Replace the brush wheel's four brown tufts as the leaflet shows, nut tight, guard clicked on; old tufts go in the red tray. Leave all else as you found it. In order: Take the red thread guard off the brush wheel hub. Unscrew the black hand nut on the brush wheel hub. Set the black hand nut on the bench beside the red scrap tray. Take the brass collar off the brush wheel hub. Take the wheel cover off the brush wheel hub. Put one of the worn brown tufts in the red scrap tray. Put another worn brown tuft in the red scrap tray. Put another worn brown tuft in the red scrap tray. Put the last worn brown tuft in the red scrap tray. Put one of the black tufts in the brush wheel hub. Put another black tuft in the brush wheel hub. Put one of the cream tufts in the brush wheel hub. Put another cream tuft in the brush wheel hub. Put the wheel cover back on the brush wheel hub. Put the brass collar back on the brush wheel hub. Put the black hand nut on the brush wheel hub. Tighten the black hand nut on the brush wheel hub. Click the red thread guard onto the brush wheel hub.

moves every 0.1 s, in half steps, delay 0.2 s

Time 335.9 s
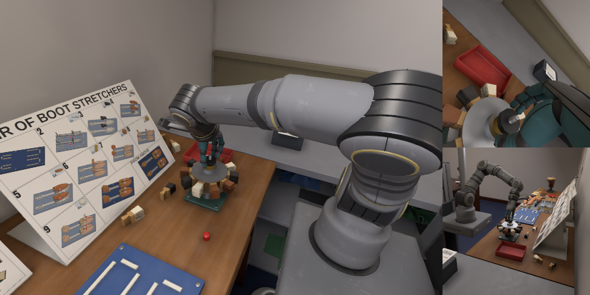C532 R500588380500600501566500575042t513512604i520567605m506566605e541526306

R501500502498564501500
Rt500505500i500495500m500495500
R503498501500508500500t500504500i500495500m500495500
Rt500504500i500495500m500495500
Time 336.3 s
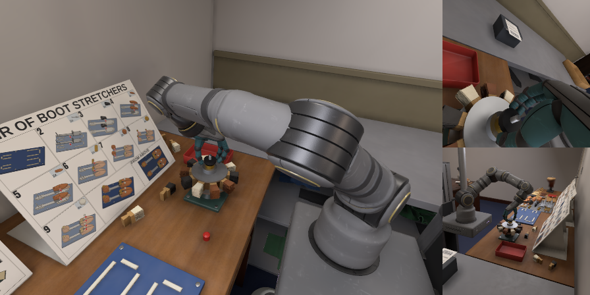C532 R500588380500600500593500536033t513516604i520562605m506562605e531533312

Rt500504500i500495500m500495500
Rt500500499i500499500m500499500
Rt501506499i500498499m500497499
Rt501513497i500495498m499495497
Rt502517496i499492498m499492497
hold
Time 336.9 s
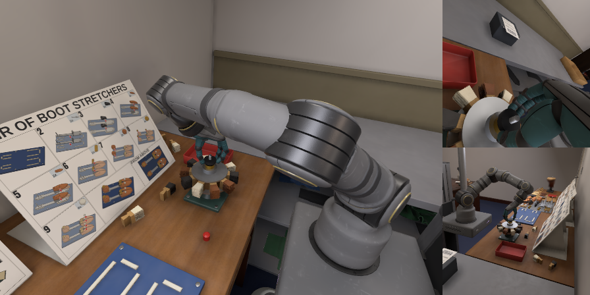C532 R500588380500600500594500535026t513519604i520558605m505557605e530533312

R501500502m500493498
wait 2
R501500502498454501500e533474481
R501498502498408501500
R501498502500378500500
R499498503502374499500
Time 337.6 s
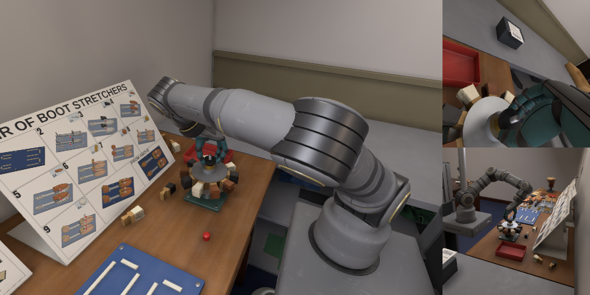C532 R500588380499600499582501558025t513519604i520558605m505557605e536529309

R499498503502372499500
R499498503500372500500
R499498503500372500500t500516496i499492498
R498498501500374500500
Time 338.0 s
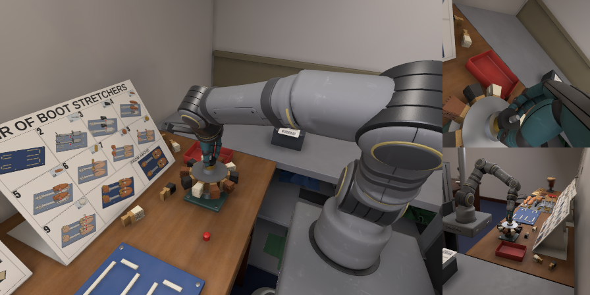C532 R500588380500600500514500599025t514519604i520558605m505557605e557517306

R498498501500382500500
R498498501500390500500
R498500501500398500500
R500500500500406500500t499514496i499491498
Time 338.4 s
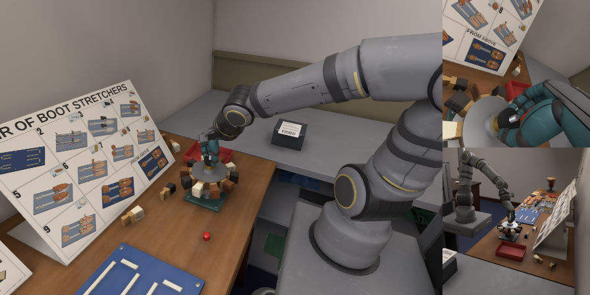C532 R500588380500600499441501581025t513520604i520559605m505558605e575508319

R500500500500410500500
R500500500500406500500
R500500500500398500500
R500498500498390501500
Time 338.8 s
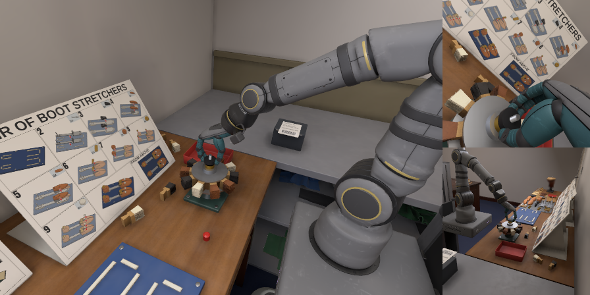C532 R500588380501600500406501534025t512521604i520559605m505558605e582506333

R500498500498380501500
R500498500499374503500
R500498500499372503500
R500498500498372501500
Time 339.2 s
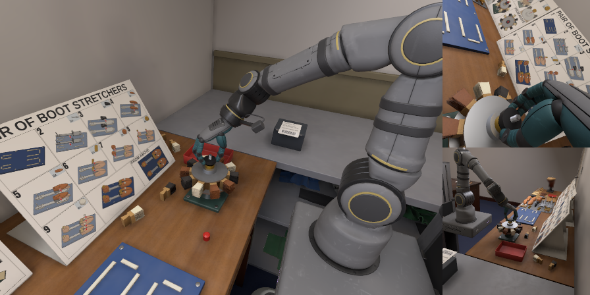C532 R500588380501600501408501462025t512521604i520559605m505558605e571507342

R500498500497370499500
R500498500499370498500
R502498499500370500500
R503498501500388500500t501509499i500495499m500495499
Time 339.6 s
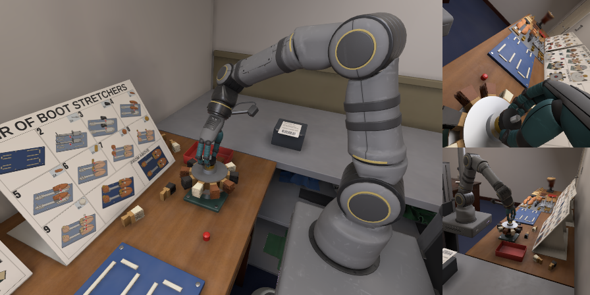C532 R500588380500600501465501406025t511520604i520558605m505558605e556512353

R501498502497426499500t500502500i500499500m500499500
R501498502499464498500t501500500i500501500m500501500
Rt500499500i500502500m500502500
Rt500499500i500503500m500503500
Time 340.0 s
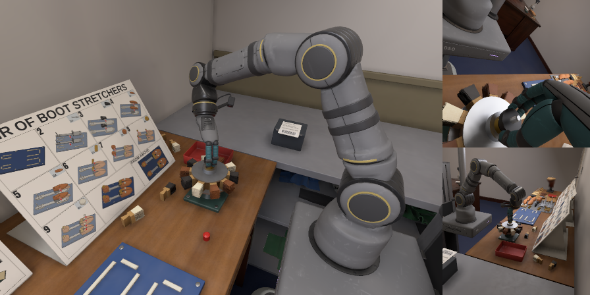C532 R500588380500600500517500401027t511519604i520559605m505558605e548517356

Rt500498500i500503500m500503500
Rt501494500i500506500m500507500
hold
Rt501496500
hold
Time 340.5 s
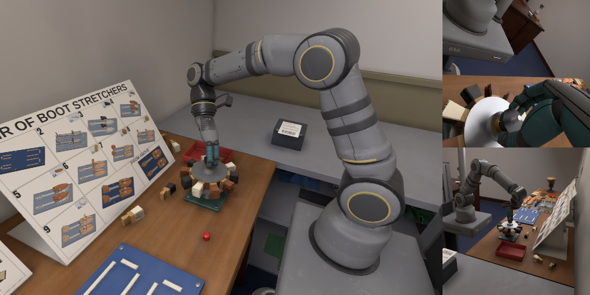C532 R500588380500600501518501402037t512515604i520564605m505564605e548517356

R500496500m501500500
hold
hold
hold
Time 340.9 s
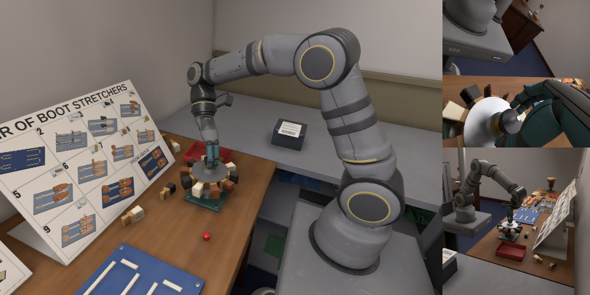C532 R500588380500600501518501402042t512512604i520566605m505567605e548517356

R500500500500546500500
R500500500500592500500
R501498502500622500500
R501498502499626503500
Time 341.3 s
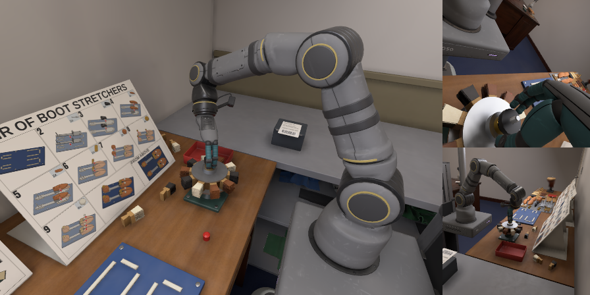C532 R500588380501600501493501400042t512512604i520566605m506567605e551515355

R501498502499626503500
R500498500500628500500
R500498500500628500500
R500500500500626500500
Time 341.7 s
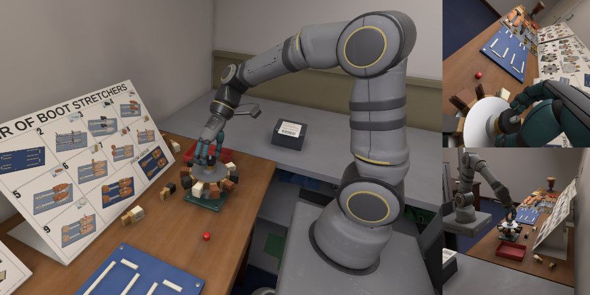C532 R500588380501600500422501437042t512512604i520566605m506567605e566508346

R501500502500622500500
R501500502500618500500
R499498503501610502500e533502440
R497496503501598504500
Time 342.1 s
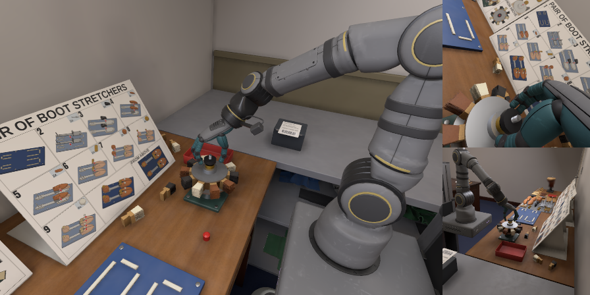C532 R500588380502600499401502511042t512512604i520566605m506567605e580506336

R496498501501592502500
R496498500500594500500
R496500500500602500500e443518417
R498500501500610500500
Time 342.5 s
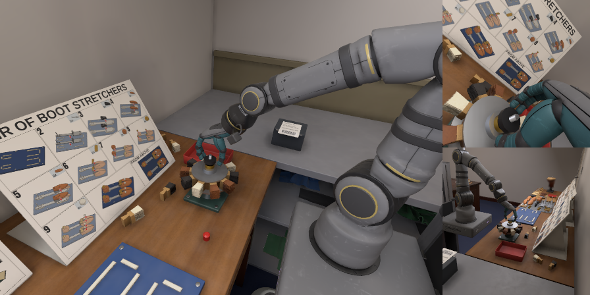C532 R500588380500600500425501566042t512512604i520566605m506567605e579507324

R499502503500620500500e409538423
R499502503500626500500
R498504501500628500500
R500504500500628500500
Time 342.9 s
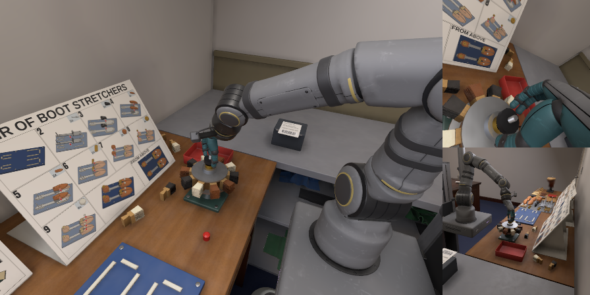C532 R500587380500600500489500599042t512512604i520566605m506567605e564513310

R500504500500628500500
R501502502498628501500
R501502502498626501500
R501500502498604501500t500505500i500495500m500495500
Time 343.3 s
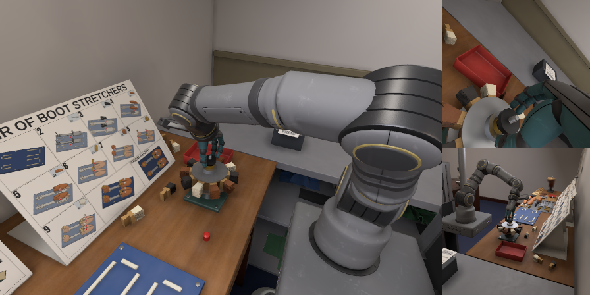C532 R500588380500600500566500575042t512512604i520566605m506567605e542525307

R501500502500564500500
R503498501500528500500t500505500i500495500m500495500
R503498501t500504500i500495500m500495500
Rt500504500i500495500m500495500
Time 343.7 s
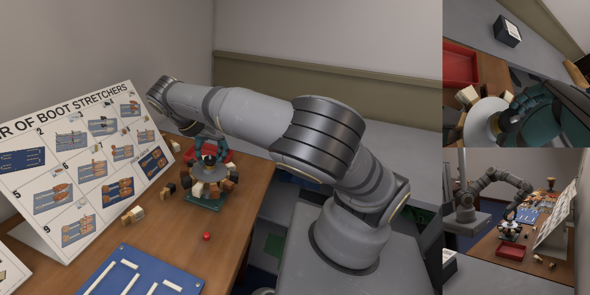C532 R500588380500600501593500536033t512516604i520562605m506562605e531533312

Rt500504500i500495500m500495500
Rt501502500i500498500m500499500
Rt501509498i499496499m499496498
R499500503498474501500t501515496i499493498m499494497
R499500503498432501500t501516496i499492498m499493497
R501498502500394500500t501516496i499490498m500492498e582446458
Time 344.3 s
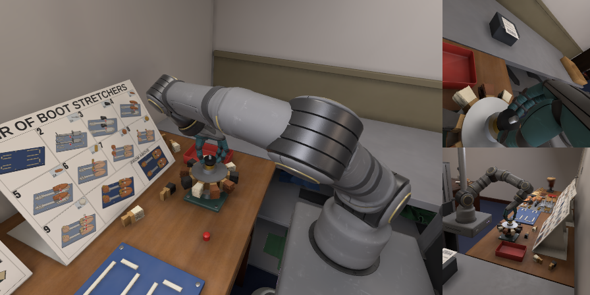C532 R500588380500600500593500536027t513519604i520559606m505559605e532532312

R500498500502376499500
R501498502502372499500
R499498503500372500500
R498498501500372500500
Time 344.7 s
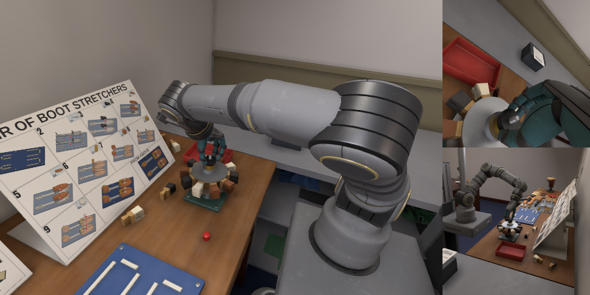C532 R500588380499600500561500579026t513520604i520559606m505558605e543524306

R500498500500372500500
R500500500500378500500
R500500500500386500500
R499498498500394500500
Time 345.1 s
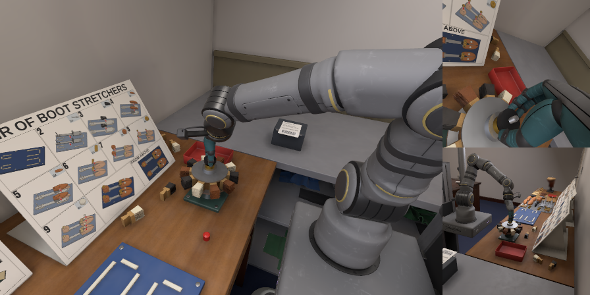C532 R500588380500600500473500596026t513520604i520559606m505558606e570510314

R500500500500402500500
R500500500500408500500
R500500500500408500500
R500500500499400498500
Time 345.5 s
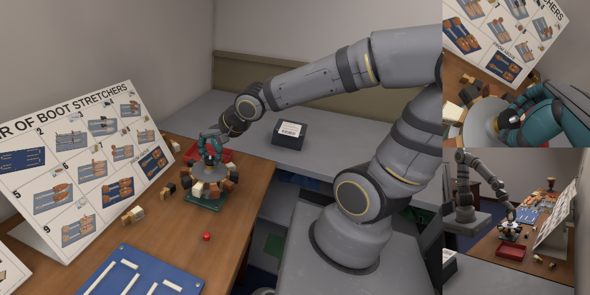C532 R500588380500600500419500559026t512520604i520559606m505559606e581507328

R500500500498392501500
R500498500498384501500
R500498500498378501500
R500498500498372501500
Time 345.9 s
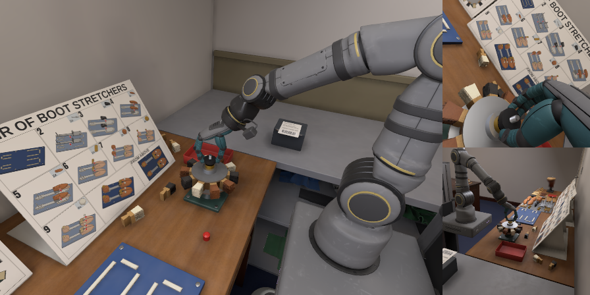C532 R500588380501600501400501498026t512520604i520559606m505559605e577506339

R500498500496372501500
R502498499496372501500
R502498499497372499500
R502498499499370498500
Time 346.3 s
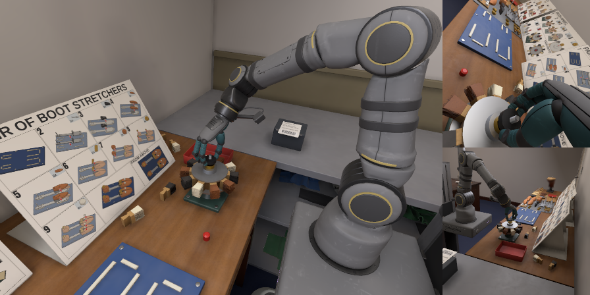C532 R500588380500600501432501427026t512520604i520559606m505559605e561510349

R501498502499376498500t502512497i499492498m500493498
R501498502497410499500t501505499i500497499m500498499
R501498502497452499500t500501500i500501500m500501500
Rt500499500i500502500m500502500
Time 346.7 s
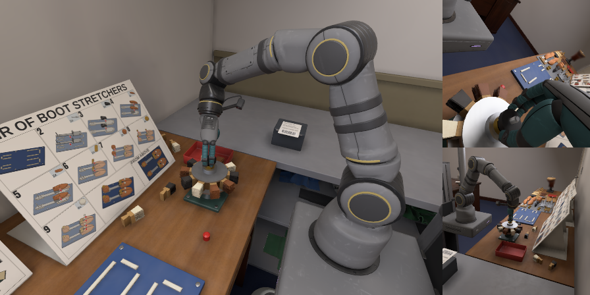C532 R500588380500600501505501400026t512519604i520558606m505558605e549516355

R501496502500496500500t500499500i500502500m500502500
R501496502t500498500i500502500m500503500
Rt500495500i500506500m500505500
Rt500494500i500506500m500506500
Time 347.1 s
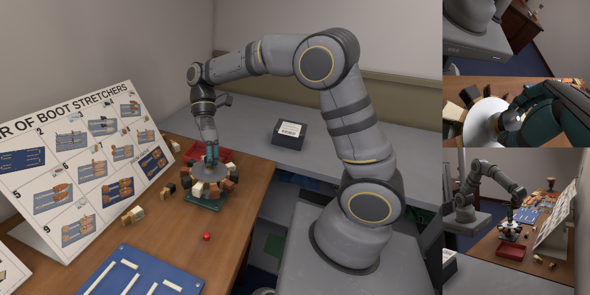C532 R500588380500600501518500402031t512517604i520561606m505560605e548517356

Rt501496500
hold
R501498502500510500500
R500500500500550500500
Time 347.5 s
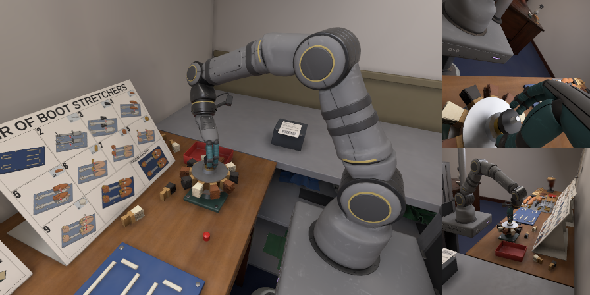C532 R500588380500600501518500402041t512512604i520566606m505566605e548517356

R500500500500592500500
R501498502501620502500
R501498502501626502500
R501498502499628503500
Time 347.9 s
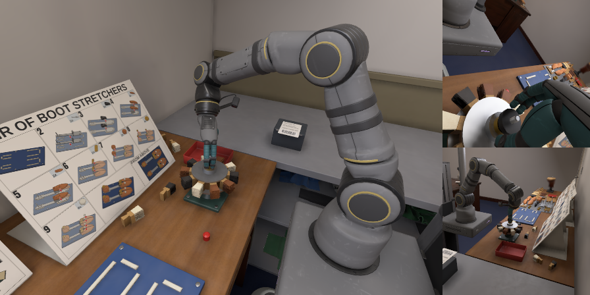C532 R500588380501600501481501402042t512512604i520567606m505567605e555513353

R500498500498626501500
R500498500498626501500
R500498500500626500500
R501500502500624500500
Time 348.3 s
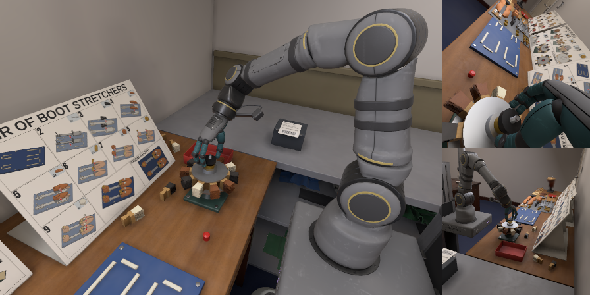C532 R500588380500600500415500447042t513512604i520567606m505567605e570507343

R501500502500618500500
R499498503501608502500e528502438
R496496501501600502500
R496498501500596500500
